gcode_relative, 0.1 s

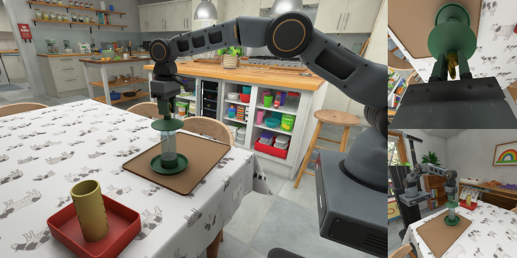R 664 57 227, 1 0 -100, 4 100 0, 24. Camera 290 600 444, 41 -82 -40, -89 -45 1

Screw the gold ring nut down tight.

G91 G1 X0.1 Y0.0 Z0.0 A-0.2 B0.5 C-12.0 S14.7
